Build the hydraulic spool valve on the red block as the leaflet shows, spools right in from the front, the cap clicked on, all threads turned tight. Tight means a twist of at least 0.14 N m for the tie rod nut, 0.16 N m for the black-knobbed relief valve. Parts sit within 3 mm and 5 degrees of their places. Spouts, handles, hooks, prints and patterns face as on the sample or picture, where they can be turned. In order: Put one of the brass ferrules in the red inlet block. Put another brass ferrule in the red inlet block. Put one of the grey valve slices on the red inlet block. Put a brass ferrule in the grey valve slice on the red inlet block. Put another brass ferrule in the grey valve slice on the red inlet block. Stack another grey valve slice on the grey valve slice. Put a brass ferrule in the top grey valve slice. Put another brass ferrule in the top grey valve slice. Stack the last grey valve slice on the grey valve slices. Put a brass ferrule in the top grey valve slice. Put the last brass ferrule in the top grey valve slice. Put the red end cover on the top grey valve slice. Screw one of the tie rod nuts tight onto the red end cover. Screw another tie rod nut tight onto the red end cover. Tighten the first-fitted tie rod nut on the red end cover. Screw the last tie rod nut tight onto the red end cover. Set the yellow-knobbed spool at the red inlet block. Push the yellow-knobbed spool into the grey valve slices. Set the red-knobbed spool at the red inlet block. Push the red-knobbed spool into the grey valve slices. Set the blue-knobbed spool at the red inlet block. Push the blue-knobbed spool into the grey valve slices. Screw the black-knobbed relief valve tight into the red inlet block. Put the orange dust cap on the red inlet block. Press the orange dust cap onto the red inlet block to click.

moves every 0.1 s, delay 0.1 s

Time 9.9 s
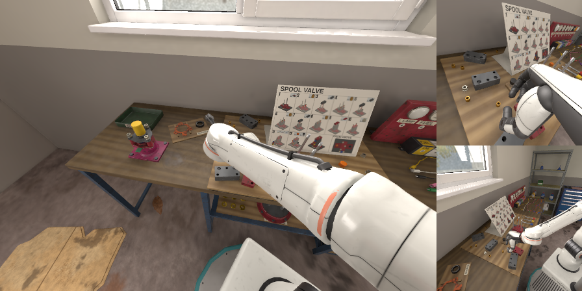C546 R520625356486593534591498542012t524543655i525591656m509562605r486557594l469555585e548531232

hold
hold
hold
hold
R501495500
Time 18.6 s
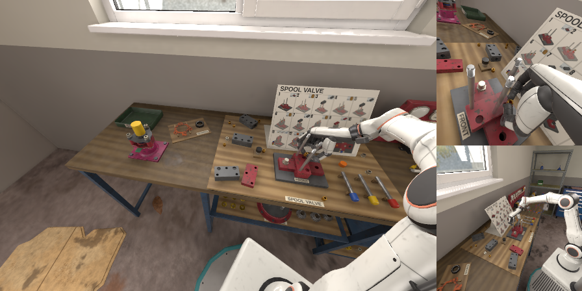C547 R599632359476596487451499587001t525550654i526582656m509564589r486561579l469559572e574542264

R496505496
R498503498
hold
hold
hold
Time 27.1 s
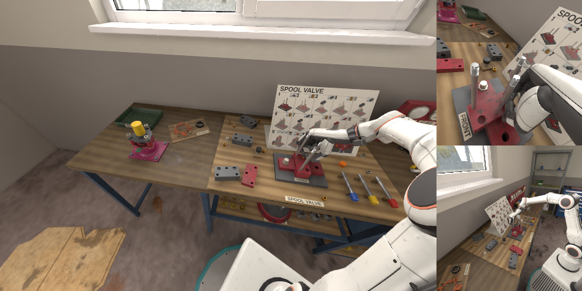C547 R598634359476596488451499587000t524559652i527573655m509561593r486558582l470558575e573541264

R500506498m500502498r500502498l500501498
R500500498m500502498
R501493499r499501499
R507486503t502512493i502489492m500500503r500500502l501499502
R513482507t501496500i500505498m499498510r500499505l501499505
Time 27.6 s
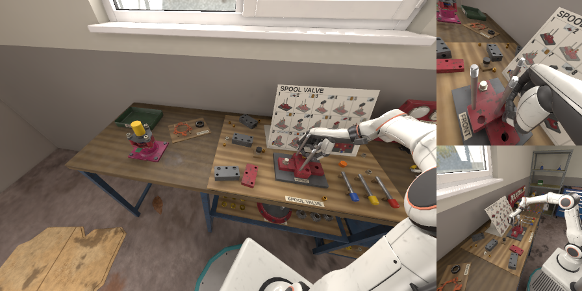C547 R599632359476596487451499587000t524559653i527573656m509564589r486560580l469559572e573541263

R515486508t500485502i497516501m499499509r500498511l501497510
R513490506t499484503i493518502m500498511r500498507l501498506
R507495502t499488502i497512502m500500508r500499503l500499503
Ri498504500r500500503l500500503
R500499499r500500503
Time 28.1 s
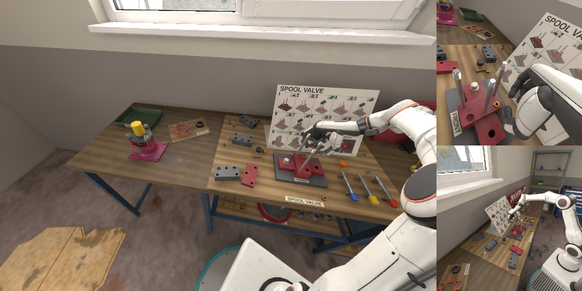C547 R604627362476596487451499587011t524543655i526590657m509562605r486557589l469556581e576543266

Ri499500500r500500503
Rr500500502l501499501
R499494498501501500500
R499489497501503500500
R500492492500508500500
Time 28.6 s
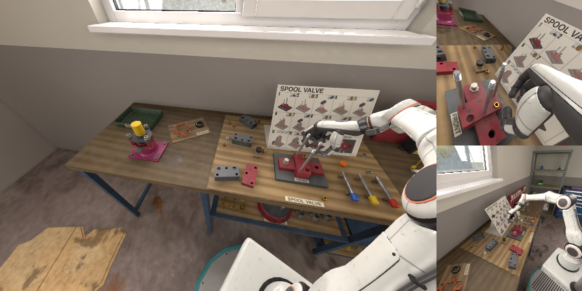C547 R604625362476596488452498588013t524542655i525591657m509562605r486557593l470555584e576543266

R501499487500513500500
R501503484500517500500
R500503483500518500500
R500503482501519500500
R500503482501519499500
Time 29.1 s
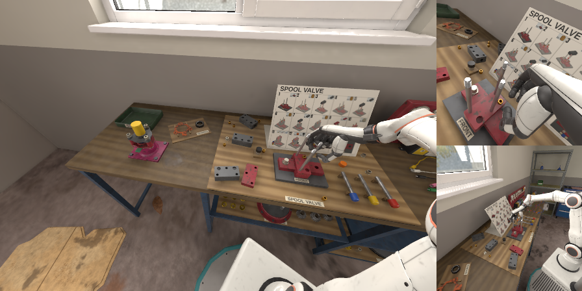C547 R605626355472596495478499597013t524542655i525591657m509562605r486557594l470555584e569537256

R500503482500519499500
R500503483500518499500
R500503483500518499500
R499503483500518499500
R499503483500519500500
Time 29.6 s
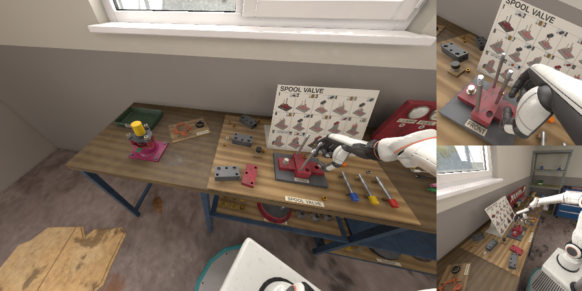C547 R605628347473596506514498599013t524542655i525591657m509562605r486557594l470555584e557532242

R500503483500519500500
R500503483500518499500
R499503483499518499500
R499503483499518499500
R499503483500519499500
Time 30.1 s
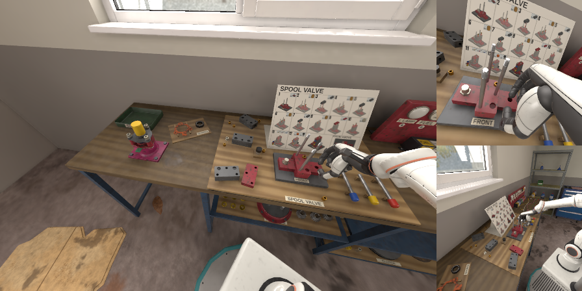C547 R605630339476596515548498588013t524542655i525591657m509562605r486557594l470555584e544531229

R500503484500519499500
R500503484499518499500
R499503485499517499500
R499503486499516499500
R500503487499515500500
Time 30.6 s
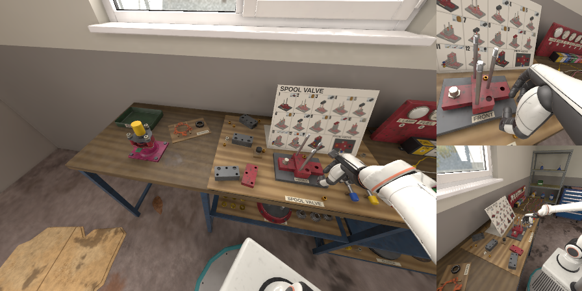C546 R605632331483596523575497566013t524542655i525591657m509562605r486557594l470555584e535533217

R500503487499515500500
R500503487499515500500
R500503487499515499500
R500503487498515499500
R500503486498517500500
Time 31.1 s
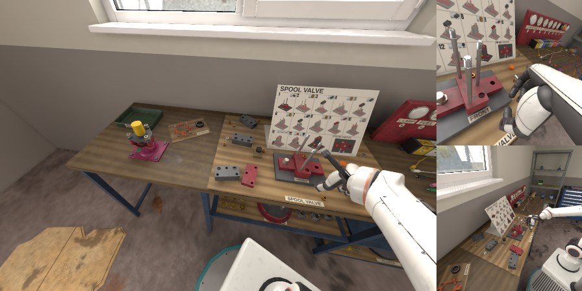C546 R605634324490596527591498542013t524542655i525591657m509562605r486557594l470555584e531536209

R500503485499519500500
R501503484499519499500
R501503484499519499500
R501504485499519499500
R500504485499519500500
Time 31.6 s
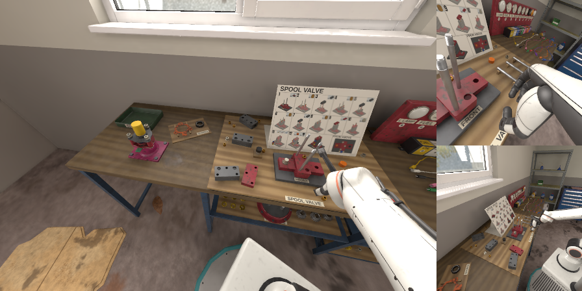C546 R605636315500596529600498508013t524542655i525591657m509562605r486557594l470555584e533538202

R500504486498518500500
R501505488498515500500
R501509493499510500500
R501512496499505500500
R500510498
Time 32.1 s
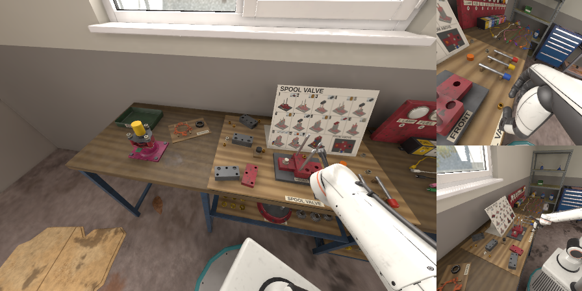C546 R606639310507596528598498482013t524542655i525591657m509562605r486557594l470555584e538537204

hold
hold
hold
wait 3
R501501501
hold
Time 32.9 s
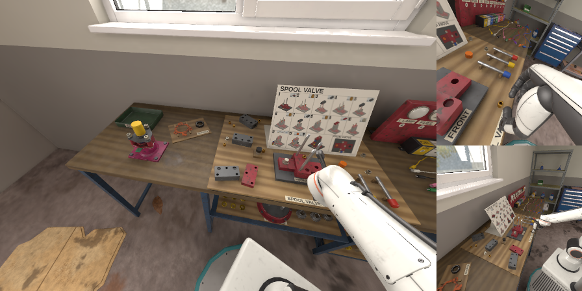C546 R606641309507596527598498482013t524542655i525591657m509562605r486557594l470555584e538536206

R501500500
hold
hold
R502504505
R503508509
R504511510500500501500
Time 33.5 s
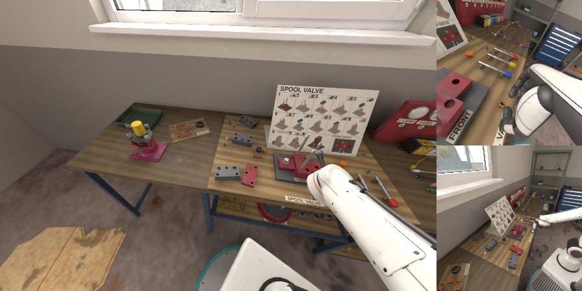C546 R607642311507596527598498481013t524542655i525591657m509562605r486557594l470555584e539535208

R503512508
R502512505
R501510502
R500506499
hold
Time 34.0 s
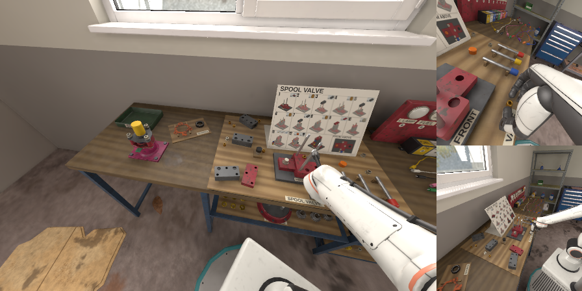C547 R608649314506596526598499481013t524542655i525591657m509562605r486557594l470555584e542533216

hold
Rt500503500i500497500
Rt500505500i500495500
Ri500495500
Rt500503500i500495500
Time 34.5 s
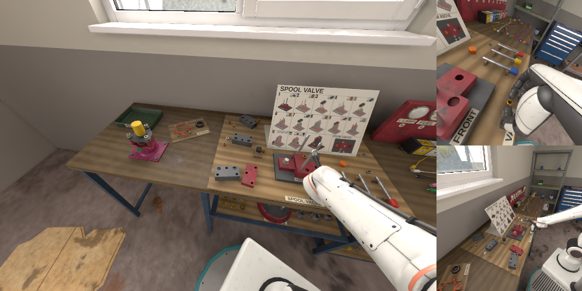C546 R607649314507596527598498481008t524546655i525588657m509562605r486557594l470555584e542533216

Rt500502500i501495500
Rt500503500i501494500
Rt500503500i501494500
Rt500501499i500498499
Rt501506496i501494496m500500497r500500497l500501498
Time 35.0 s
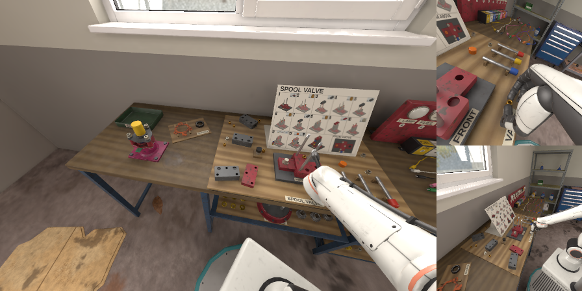C546 R607649314507596527598498481002t524548656i526582658m509562605r486557594l470555584e542533216

Rt502511494i502490493m500499495r500500496l501500496
Rt502512494i502488493r500500496l501501496
Rt501513495i502488494m500500495r500500496l501501496
Rm500500495r500500496l501501496
Rr500501496
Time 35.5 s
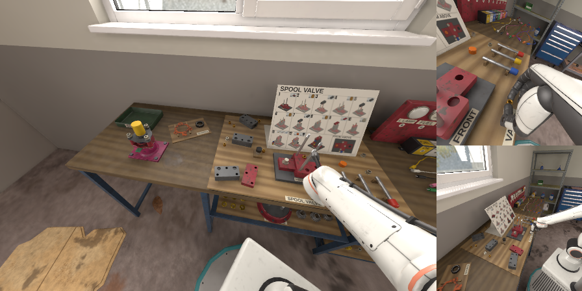C546 R607649314507596527598498481000t525550654i526581656m509562599r486557588l470557579e542533216

Rm500500496r500501496l500501497
R500498500m500500496r500501496l500501497
R500493500
R500487501500499500500m500501496r499501497l500501497
R500485503500495500500
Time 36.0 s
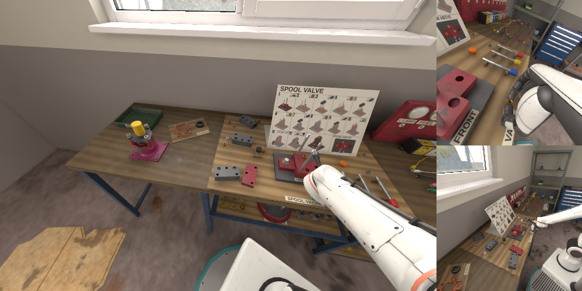C547 R607647314507596527598498482000t524550654i526581656m509562593r486558582l470558575e541533215

R500487505500492500500
R499489509500488500500m500502498r500502499l500501499
R497490512500485500500
R497491512500483501500
R497491513500482501500r499502499
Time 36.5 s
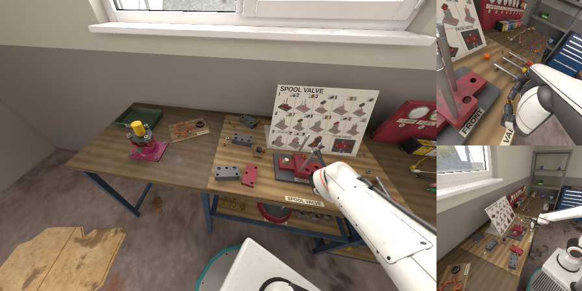C546 R606641318501596527600499502001t524550654i526581656m509564589r486560580l469560572e539535210

R497490513501482500500
R497490513501483500500
R497490513501483500500
R497490513500483500500
R497491513500482500500
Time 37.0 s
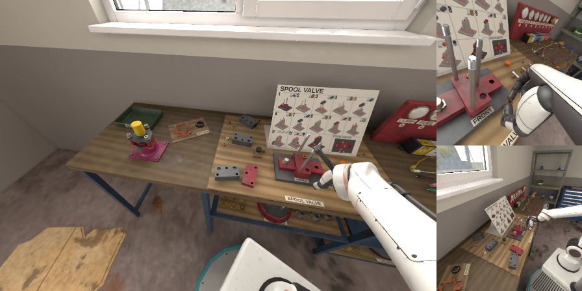C546 R604636326492596525594499535001t524550654i526581656m509564589r485561579l469560572e535535209

R497490514501482501500
R498491513501483501500
R497491513501484500500
R494495514501488501500
R491499515501492501500
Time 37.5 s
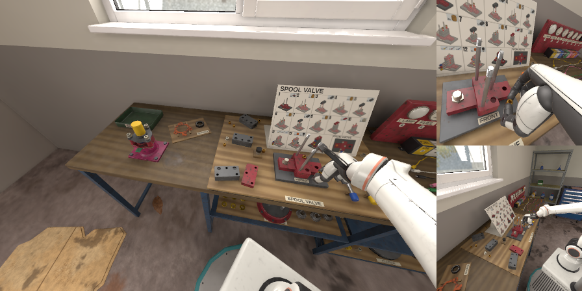C546 R601631333485596522578499562001t524550654i526581656m509564589r485561579l469560572e535534214

R489503514
R490503511
R494502506
hold
hold
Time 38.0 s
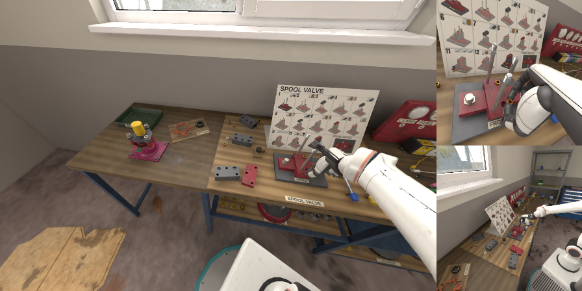C547 R597632339483596521575499566001t524550654i526581656m509564589r485561579l469560572e538533217

R500500499
hold
hold
R499502502
R497505504
R497506505
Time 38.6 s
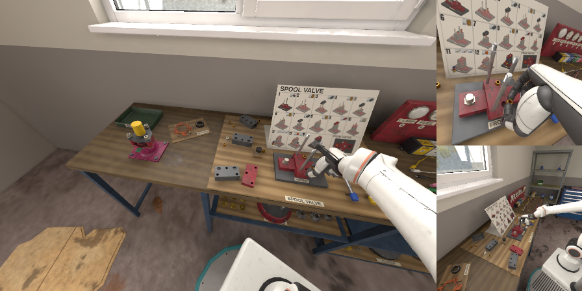C546 R597632339483596521575499566001t524550654i526581656m509564589r485561579l469560572e539533217

R497505504
R499503502
R500502500
hold
hold
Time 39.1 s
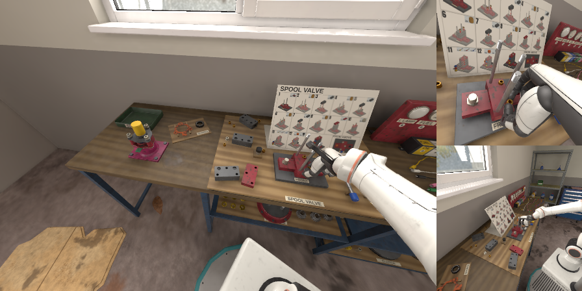C547 R596635341483596521575499566001t524550654i526581656m509564589r485561579l469560572e540532219

hold
R500501499
R500502499
R500503499
R500504500
R500504500
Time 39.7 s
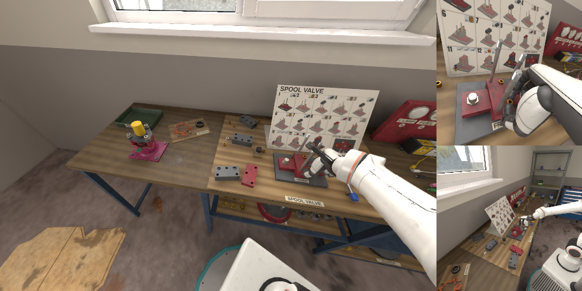C546 R596635341483596521575499566001t524550654i526581656m509564589r485561579l469560572e540532219

R500505500
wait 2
R500502499t500506498i501493497
R500500499t500499500i500499500
R500498499i500501500
R500497499t500498500i500502500
R500493499
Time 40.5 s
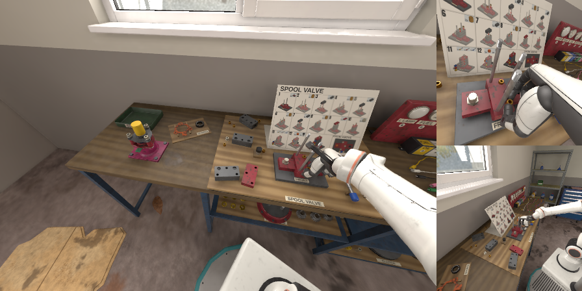C547 R596635341482596521575499566004t524549654i526582657m509564589r485561579l469560572e540532219

R500490499t500504499i500496498m500497516r500496514l501496512
R500491499t501513495i502487494m500497513r500496511l501496510
R501495499t503521491i504481490m500499506r500499504l501499504
Rt503520490i504482489m500500495r500501496l501501496
R500500500t502517492i502486492m500500495
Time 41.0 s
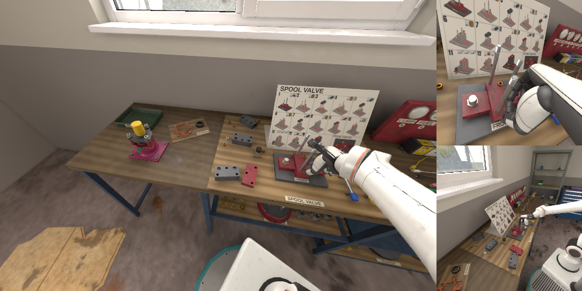C547 R596632341483596521575499566000t525557651i528574652m509561601r485558590l469556581e539533218

R500502500t499497504i498501505m500500507r500499507l500499506
R500504500t500499504
R500506499t500501502i499500503
R500507499t501504498i501496498m500501501r500500501l501500500
R499508500t502513494i502487493m500500496r500500496l501500496
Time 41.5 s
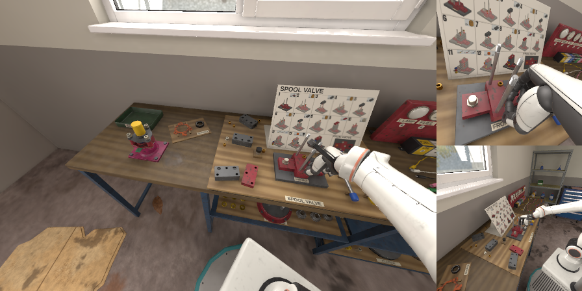C546 R596633341483596522575499566000t524557654i527575657m509561605r486557594l469556585e540533218

R499508500t504521489i504481488
R499507499t504521488i505480487m500500495r500500496l501501496
Rm500500495r500500496l501501496
Ri504481488r500501496
Rm500500496r500501496l500501497
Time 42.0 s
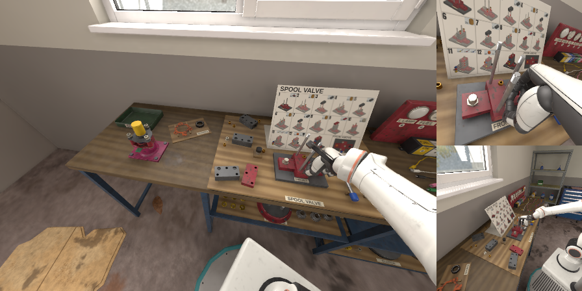C546 R596634341483596522575498566000t524559652i527573655m510562599r486557589l470557579e540533219

R499505499m500500496r500501496l500501497
R499499499m500500496r500501496l500501497
R501492497t504519490
R506486493t502511494i502489493m500500501r500500501l501499501
R511483488t501496500i500505499m499500503r500499503l501498506
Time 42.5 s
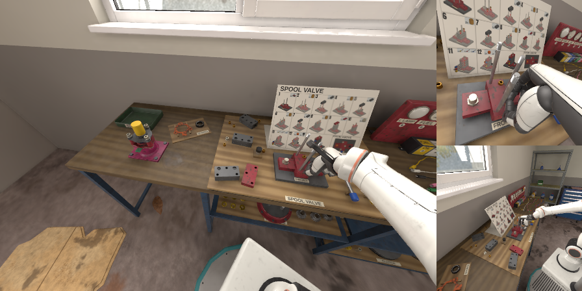C547 R596633340483596521575499566000t524559653i527573655m510562593r486558583l470558575e539533218

R511487487t500485502i498516501m499500510r500499509l500499505
R510490489t500484503i498516502l500499503
R506495494t500488502m500501506r500500506l500500502
Rm500500503l500500502
Rm500500503r500500502l500500502
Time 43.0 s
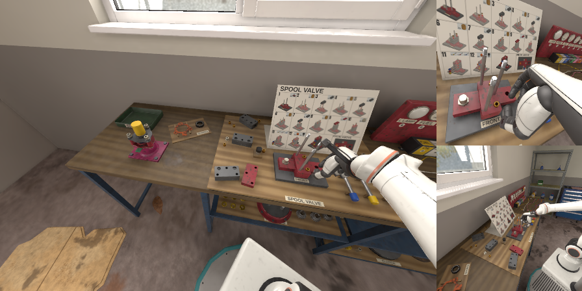C546 R601627335482596522575499566010t524544655i525589657m509562602r486557592l469556580e536534215

Rl500500502
R500500500t500507500i500497500l501499503
R498502502t500506500i501494500
R496504504
R495505506t500502500i501494500
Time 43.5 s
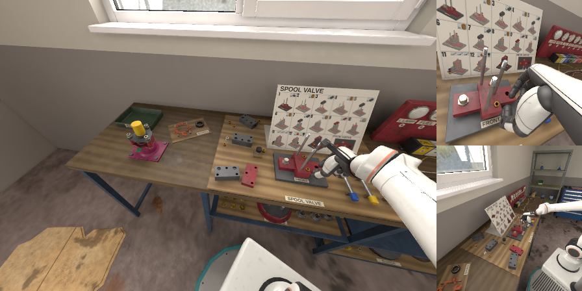C546 R600627336483596521575499566006t525547655i525588657m509562605r486557594l470555584e536534215

R495505506i500494500
R495505506t500502500i500494500
R495505506t499503500i500494500
R495505506t500504500i501494500
R495505505t500504500i501495499
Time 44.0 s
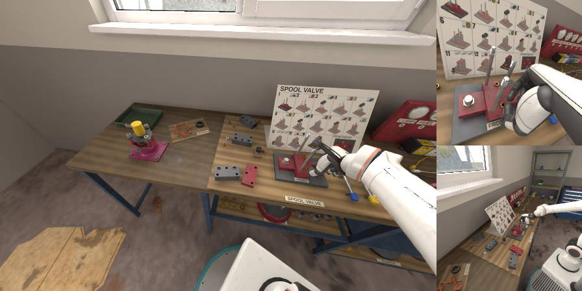C547 R597630339483596521575499566000t524550655i526579657m509562605r486557594l470555584e538533217

R496505503t500504500
R498505501t500504500
R500505500t500505500
R500505500t500500499
R500504500t501505497i501493497m500500498r500500498l500500499
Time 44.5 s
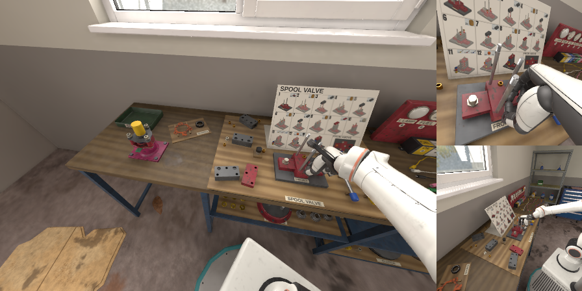C547 R596633341483596521575499566000t524556655i527575657m509562605r486557594l470555584e540533218

R500504500t502513493i503486492m500500496r500500496l501501497
R500504500t503521489i504480487m500500495l501501496
R500505500t504522488i505480486m500500495r500500496l501501496
R500507500m500500495r499500496l501501496
R500508500m500500496r499500496
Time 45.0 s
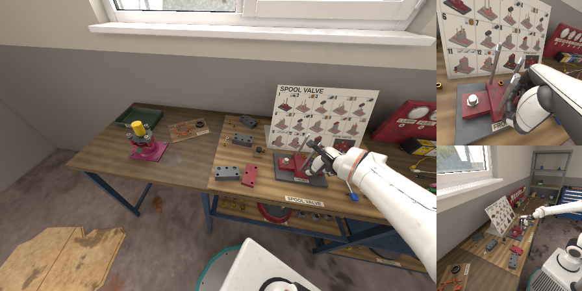C546 R596634342483596522575499566000t524557653i527573656m509562600r486557589l470556580e540533219

Rm500500496r500501496l500501497
Ri504481488m500500496r500501496l500500497
Rm500500496r500501496l500501497
Rm500500496r500501496l500501497
R500506499m500501497
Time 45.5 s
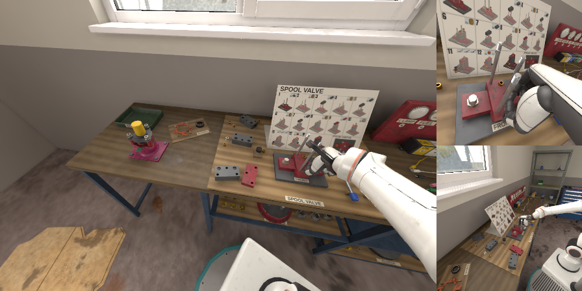C546 R596634342483596522575499566000t525558652i527572655m509562593r486558583l470558575e540532220

R500500499m500501497r499502498l500501498
R501493498t503520490m500501499
R505486493t502512493i502489492m500500503r500500502l501500502
R510483488t500496500i499505498m500499506r500499505l502496504
R512486486t500485504i497516501m499499513r500498511l501497510
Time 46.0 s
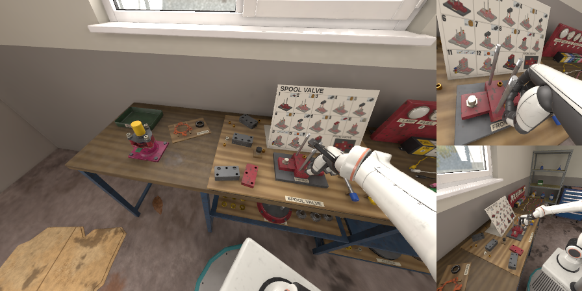C547 R597631340483596521575499566000t525558653i528572656m509563590r486559580l469559573e539533217

R510490489t499484504i495517502m499499513
R506494494t500489501m500500509l500500506
Rt500496499r500500503
Rr500500503l500500502
hold
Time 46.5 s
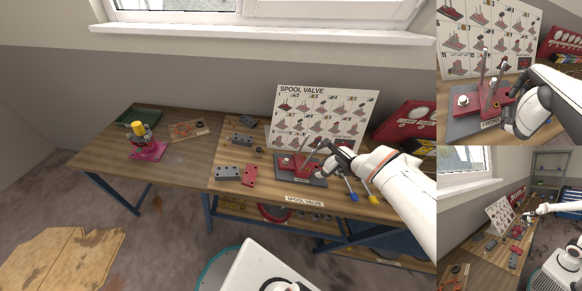C546 R601627336482596522575499566012t524543655i525590657m509562605r486557592l470556584e536534215

R500499499
R500494499l501500500
R500489499
R500487500
R501489500
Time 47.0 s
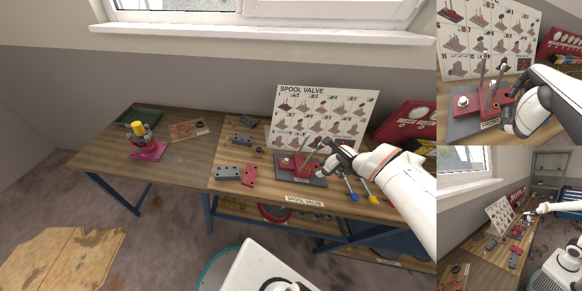C547 R601624336483596522575499566012t524543655i525590657m509562605r486557594l470556585e535534214

R501493500
hold
hold
hold
Rt500496505i499506507m499500505r500499501
Rt500481518i497524519m498505529r500497516l501497507
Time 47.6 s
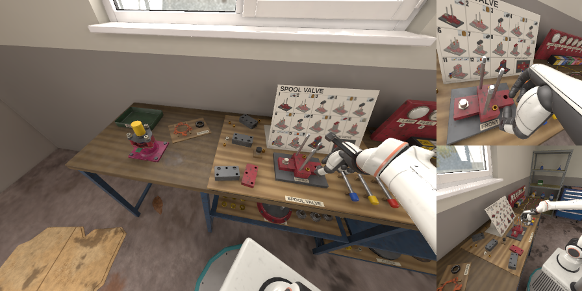C546 R601621336483596521575499566013t524542655i525591657m509562606r486557594l470556585e535534214

Rt500461522i500543520m497534559r498511552l501500536
Rt499455514i503543511m498567561r496561575l496532564
Rt498463503i506530501m499578539r496592557l487581555
Rt498481498i505513498m500553512r499578522l489587522
Rt498491498i503505499m500525501r501530500l495552497
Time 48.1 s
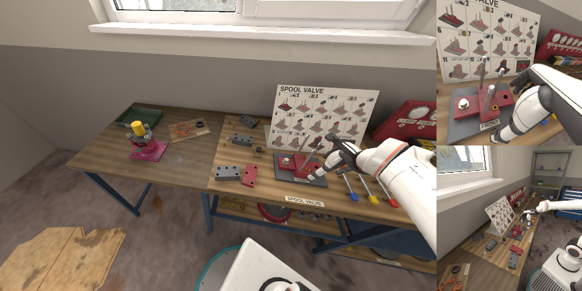C547 R601622336482596521575499566129t523490677i528646678m506635678r482629675l462611656e535534214

Rr500511498l501517493
Rl501507496
hold
hold
hold
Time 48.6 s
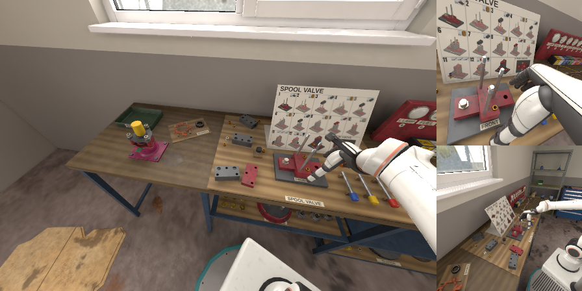C546 R601621336483596521575499566136t521485675i529648677m506649678r482650673l461645647e535534214

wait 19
R500491499500499500500t500509501i500496501m500496500r500496500l500496502
R500481499t500515501i500491501m500490500r500490500l500492504
R500467500499497499500t500516501i500488501m500488500r500489500l500489505
R500458501498495498500t500513500i501489500m500488500r500489500l500489504
R500451501497494498500t500513500i501489500m500488500r500489500l500488503
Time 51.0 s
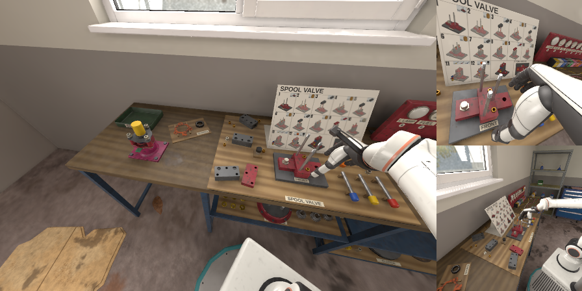C546 R601614336482596521574499568119t521499676i529638678m506640678r482641673l461634652e534534213

R497451503497494498500t500514500i500490500m500488500r500489500l499488501
R492457508498494498500t500514500i500489500m500488500r500489500
R485466513498494498500t500511500i500489500m500488500r500488500l499497498
R477478520498493498500t500503500i500489500m500488500r500488500
R471487526498493498500t500502500i500490500m500495500r500489500l500498500
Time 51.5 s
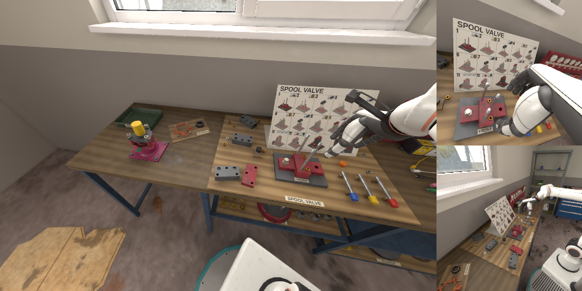C546 R597591339485598515566499575080t521519676i530621678m506620678r482623673l461616655e536534213

R465497532498494498500t500502500i500495500m500495500r500495500
R461502535499494498500t500502500i500499500m500499500r500496500
R459504536499493499500t501514499i500494499m500494499
R459505536499493499500t500501500i500498500m500499500
R460507536499494498500t500512498i500492499m500496499
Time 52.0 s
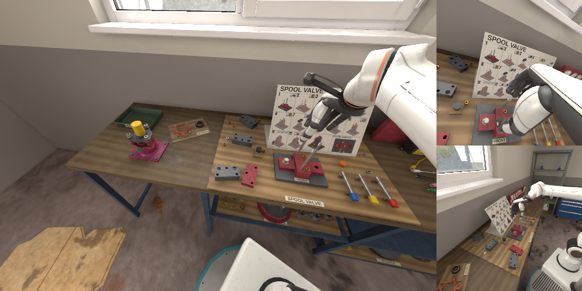C547 R578588355489599509556499583066t522524676i530611678m506612678r482612673l461615655e544532220

R461510534499494498500t499493500i500502500m500500501
R462515532499494499500
R464520531500493499500t500492501
R467526529500493498500
R468530527500494498500
